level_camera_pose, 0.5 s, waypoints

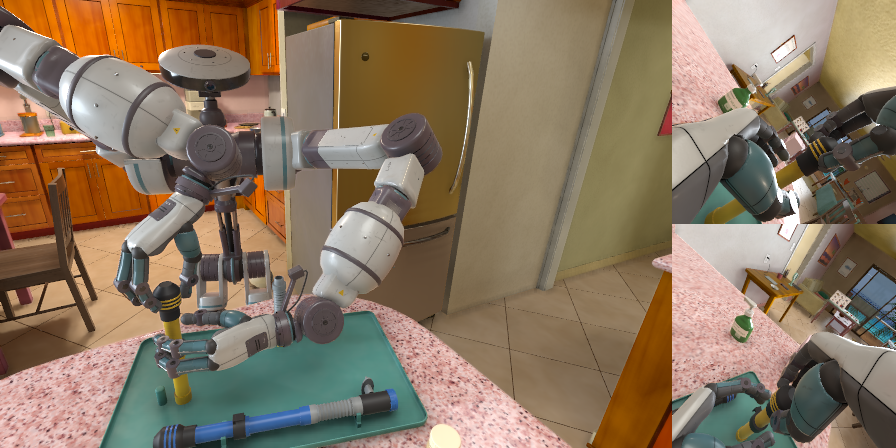R -277 342 513, -3 100 -4, -69 -5 -72, 32, tips 21 30 153, 30 82 154, 5 83 154. L -270 419 513, -97 4 25, 25 -1 97, 48, tips 21 -24 153, 30 -92 155, 6 -92 155. Camera 585, 1 38 93, 100 -2 0
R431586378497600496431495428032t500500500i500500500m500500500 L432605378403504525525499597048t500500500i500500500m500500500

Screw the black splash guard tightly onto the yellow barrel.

R431587378497600496431495428017t503530492i500482494m501491496 L432605379403504525525499597049t500501500
